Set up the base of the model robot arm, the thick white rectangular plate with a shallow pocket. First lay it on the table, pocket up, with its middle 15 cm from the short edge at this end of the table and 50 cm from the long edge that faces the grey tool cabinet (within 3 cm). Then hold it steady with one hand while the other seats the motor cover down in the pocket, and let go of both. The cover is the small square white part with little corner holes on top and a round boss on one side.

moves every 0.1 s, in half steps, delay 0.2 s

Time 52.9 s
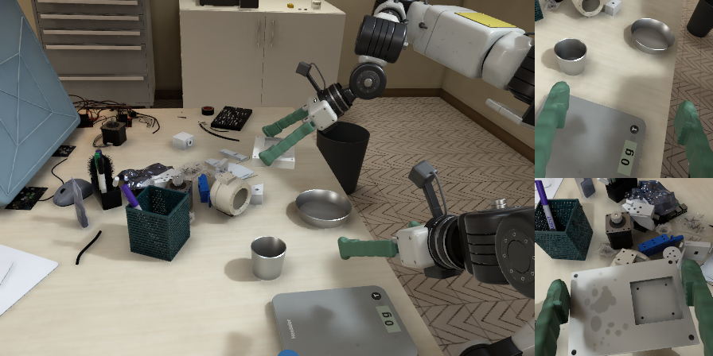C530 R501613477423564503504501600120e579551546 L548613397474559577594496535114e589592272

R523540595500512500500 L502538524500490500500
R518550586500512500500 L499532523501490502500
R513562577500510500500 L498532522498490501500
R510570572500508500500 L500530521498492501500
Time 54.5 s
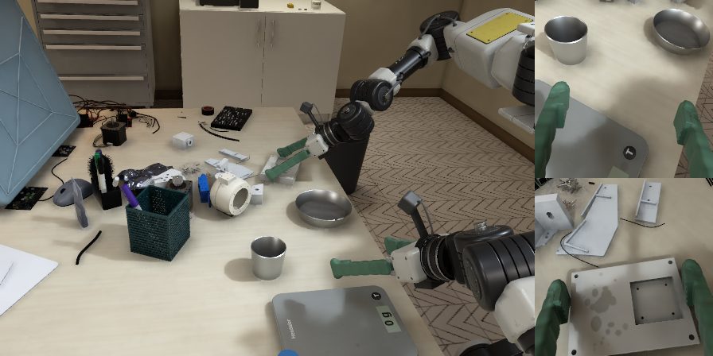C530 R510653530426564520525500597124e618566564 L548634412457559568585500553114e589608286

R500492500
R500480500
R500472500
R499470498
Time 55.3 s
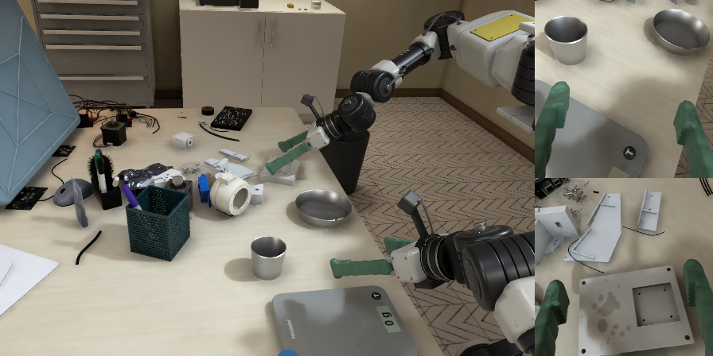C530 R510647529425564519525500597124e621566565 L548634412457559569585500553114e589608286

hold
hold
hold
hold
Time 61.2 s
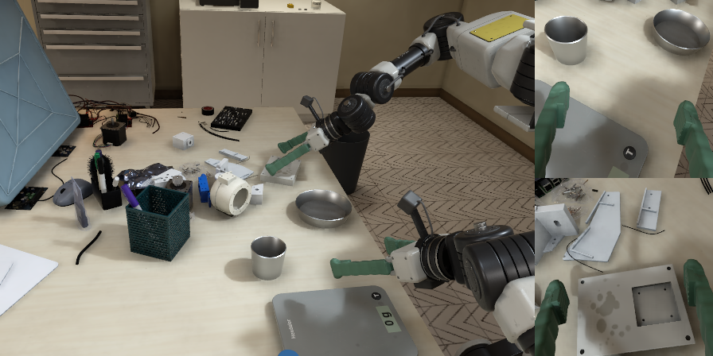C530 R510649529426564519525500597124e620567565 L548634412457559568585500553114e589608286

R500514500
R500506500
hold
hold
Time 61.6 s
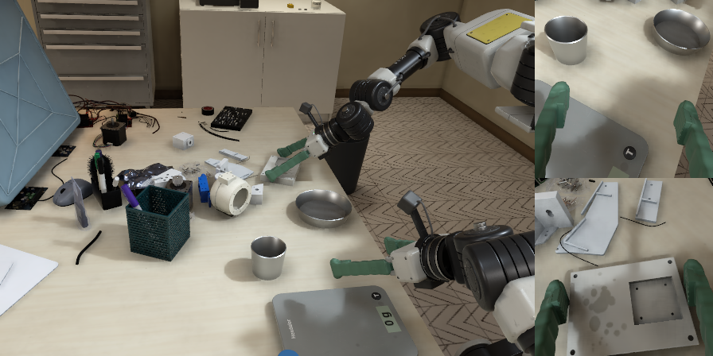C530 R510653530426564519524499597124e619567564 L548634412457559568585500553114e589608286

R500500500499500498460
R500500500499500498460
R500500500500500500460
R500500500501500502460
R500500500500500500490
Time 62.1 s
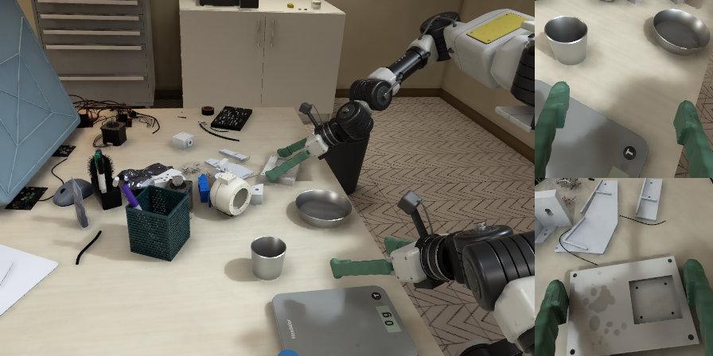C530 R510654530426565519524500597124e618567564 L548634412457559568585500553114e589608286

R500500500500500500490
R500500500500500500490
hold
hold
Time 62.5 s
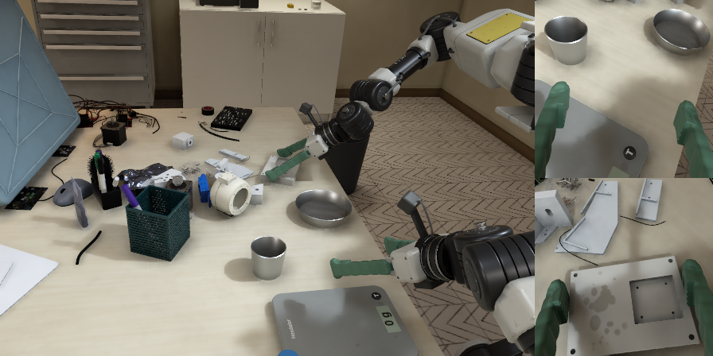C530 R510654530426564519524500597121e619567564 L548634412457559568585500553114e589608286

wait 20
R501490497500498500500
R502478492500496500500
R508458473500488500500
R516446455500478500500
R522444433500470500500
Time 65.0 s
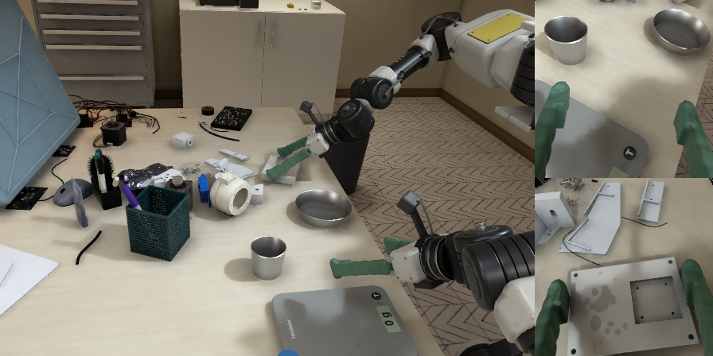C530 R510651529426564518523500597120e620567565 L548634412457559568585500553114e589608286

R529450416500466500500
R527460405498466501500e517504502
R524470400498466501500e500506500
R520478395500466500500
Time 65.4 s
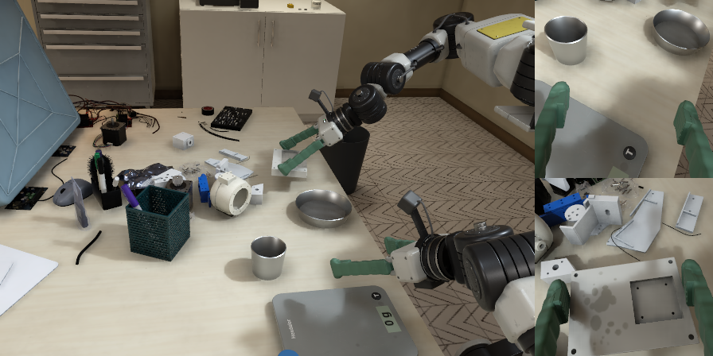C530 R515640515424564502502499600120e627566566 L548634412457559569585500553114e589608286

R516488393499468498500
R508490390499468498500
R506494391500470500500
R506498391500472500500
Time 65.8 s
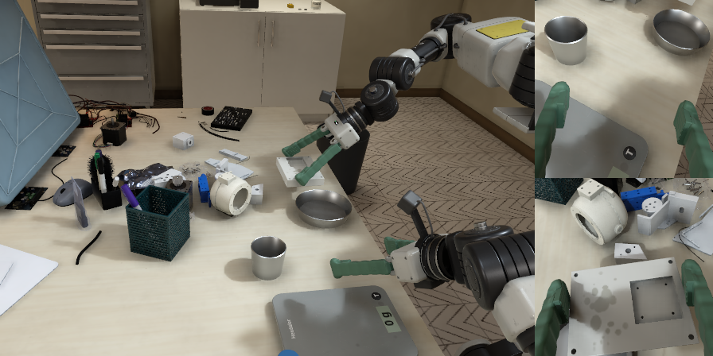C530 R519635492425564483477500597120e622566565 L548634412457559569585500553114e588609286

R506504391499474498500e416490476
R507508393500478500500e411490467
R510512398498482501500e414494461
R516528404499484498500
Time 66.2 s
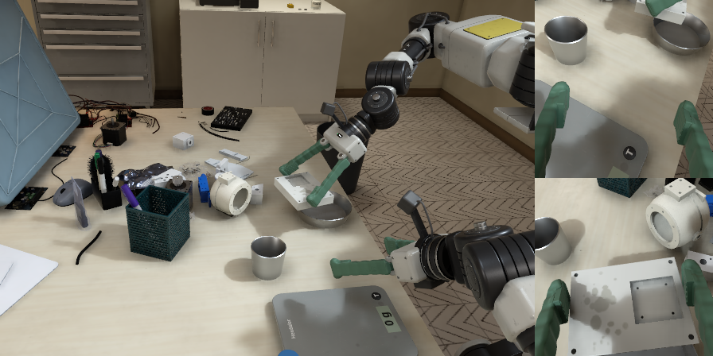C530 R520635467432565467456500590120e605565561 L548634412457559568585500553114e588608286

R512534415500488500500
R511546434
R511554453
R509552475
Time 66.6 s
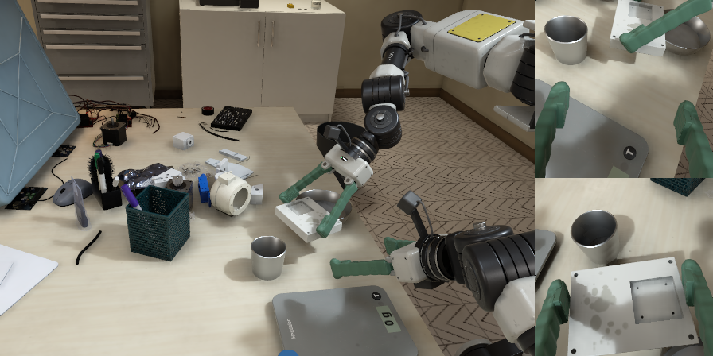C530 R522641446436565459446499584120e586566551 L548634412457559568585500553114e589608286

R506542490
R502528499
R500516500500502500514
hold
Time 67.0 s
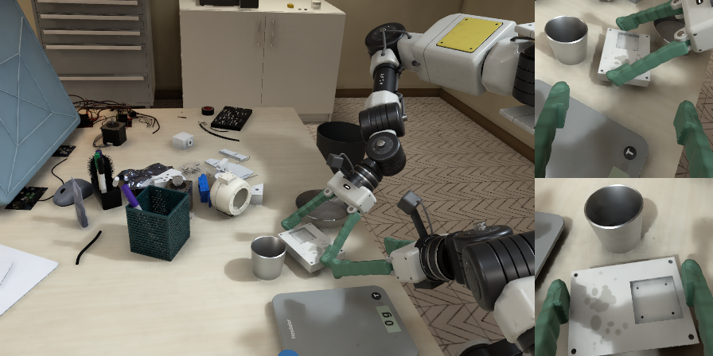C530 R524652439436565459446499584120e579574546 L548634412457559568585500553114e589608286

hold
R501502502
Re499494503
R500500500
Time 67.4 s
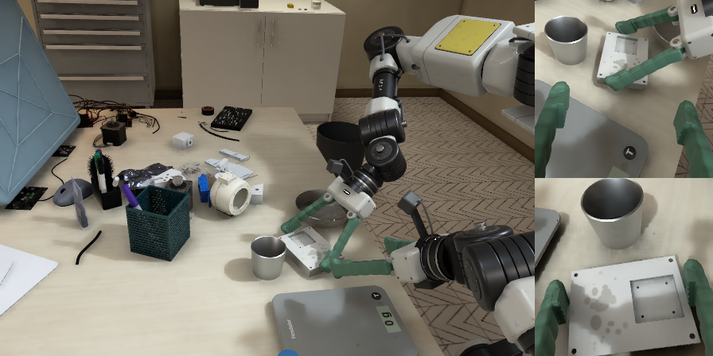C530 R524654439435565460447499584124e578575545 L548634412457559568585500553114e589608286

hold
hold
hold
hold
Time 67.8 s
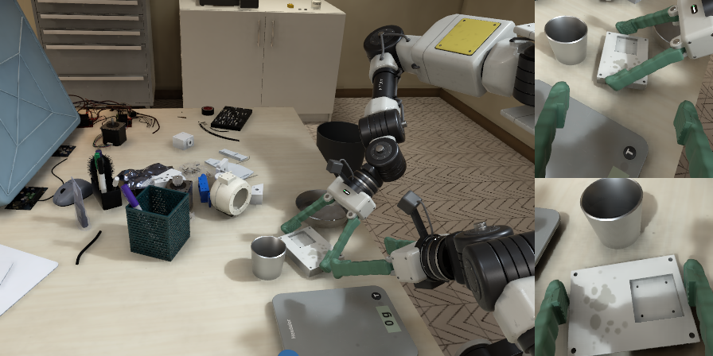C530 R524654439435565459447499584124e578574545 L548634412457559568585500553114e589608286

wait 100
R499490503
R498476505500500500460 L499502503501500502494
R492456518498502501460 L494506510
R483440535500504500460 L485514522
R474434556500506500460 L472524545
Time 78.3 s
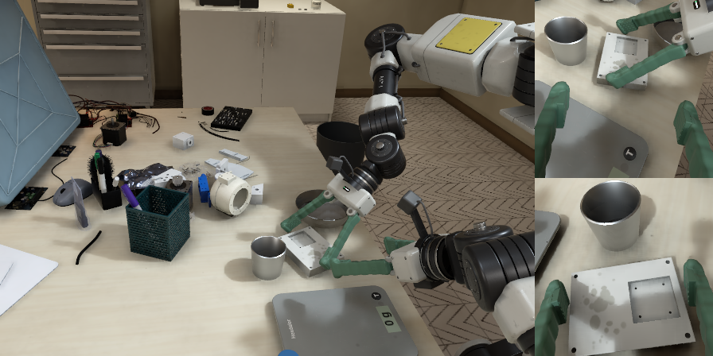C530 R524651439435565459446499584124e579573546 L548634412457558569585500553114e589609286

R468434570500510500461 L461536561498498501500
R467438580500512500500 L455542571
R465442586500514500500 L453542572
R464450588500516500500 L461542558
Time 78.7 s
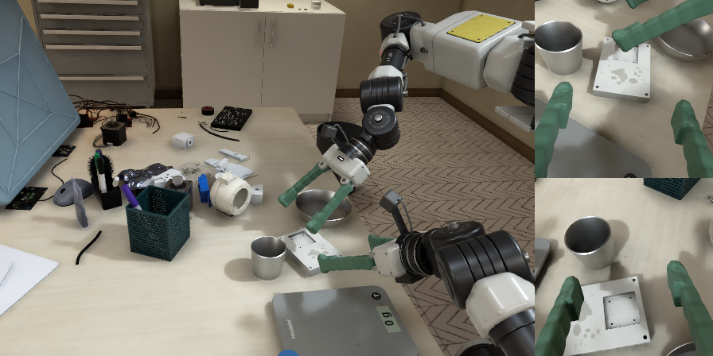C530 R519637451433564462451500587085e589565553 L542640421457559568584500554108e587613295

R463456589501518502500 L473538542
R460462593501520502500 L484536525
R457468595501522502500 L491530512501498502460
R452476595501524502500 L496522505501498502460
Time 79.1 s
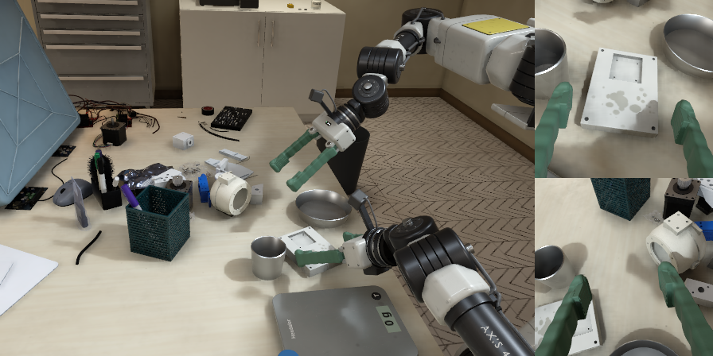C530 R511625470429563470461500592074e602563560 L533649434456559568584500554108e585616308

R449484594501524502500 L499514503500500500460
R445492595501526502500 L498506501500500500460
R441498592501526502500 L498500501500500500460
R440502590501526502500 L499500498500500500490
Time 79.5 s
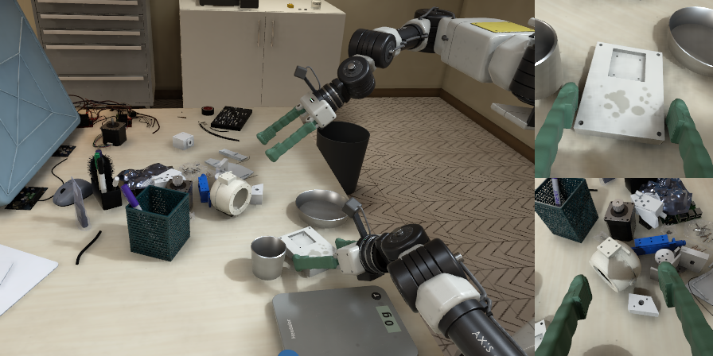C530 R501620492424563483478499597074e609563562 L532654436456559568584501554091e587619310

R438508590501528502500 L499500498500500500490
R436516586501530502500e468492488 L500500500500500500490e500500500
R435520584502530503500e462490485 Le497496499
R430524584502530503500e454492482
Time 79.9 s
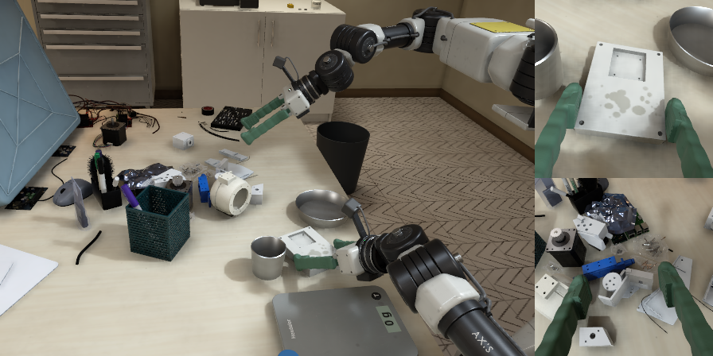C530 R488620513422562498497499600074e607563561 L532654436456559568584501554090e587619310

R431532582501530502500e447496479
R434534578500530504500e445496476
R435538577502530503500e440500469
R434536575502528503500
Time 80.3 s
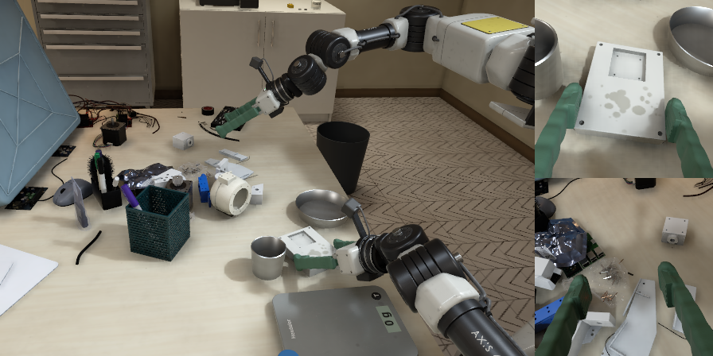C530 R473626531422561516520500598074e597561557 L532654436456559568584501554090e586618309

R436538570501528502500
R440534565501526502500
R445530558502522503500
R452524550502518503500
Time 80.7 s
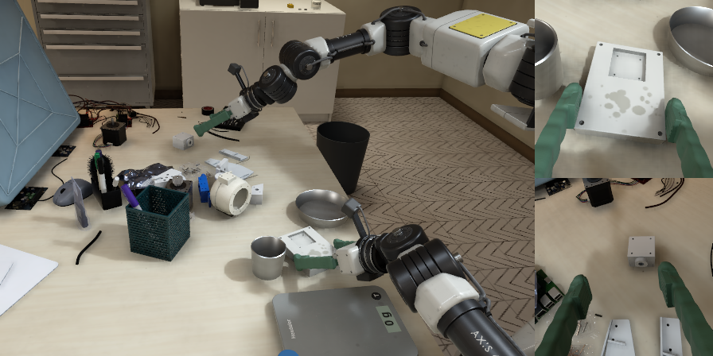C530 R459634549427560532540500592074e583562550 L532654436456559568584501554090e586618309

R456518540501514502500
R469512526501510502500
R481506515501506502500
hold
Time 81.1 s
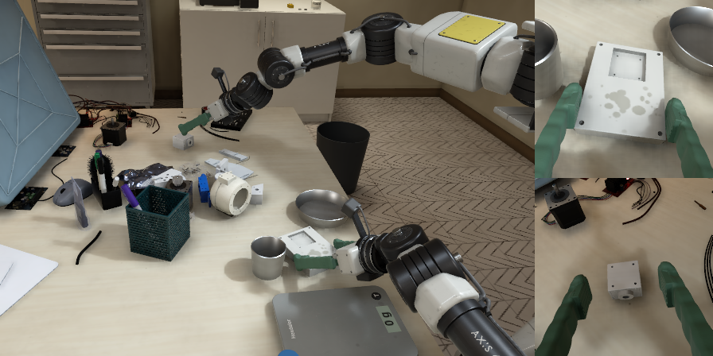C530 R448640560431559542553500585074e571566540 L532654436456559568584501554090e586618309

R498500501
hold
hold
hold
hold
